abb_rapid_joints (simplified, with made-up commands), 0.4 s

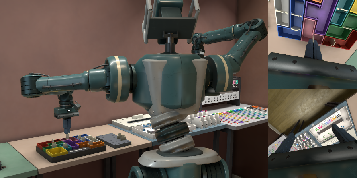R joints -19 132 30 112 -52 80 -143, 385 -288 317, 0 0 -100, 0 100 0, 110. L joints 67 78 -80 109 82 -80 54, 390 393 77, 0 0 -100, -38 92 0, 1. Torso joints 312. Base. Camera -1175 444 516, 96 -24 -15, -24 -97 0
T_ROB_R: MoveAbsJ [-19.2,132.0,29.9,112.0,-51.7,79.8,-143.3], v10, fine, tool0;
T_ROB_R: g_MoveTo 110.0;
T_ROB_L: MoveAbsJ [67.5,78.1,-80.1,108.8,81.9,-80.0,53.6], v10, fine, tool0;
T_ROB_L: g_MoveTo 1.3;
Set_torso [312.5];
Set_base [0.0,0.0,0.0];

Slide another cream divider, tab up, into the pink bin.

T_ROB_L: MoveAbsJ [65.6,77.3,-81.0,107.8,80.6,-77.6,53.6], v50, fine, tool0;
T_ROB_L: g_MoveTo 0.3;
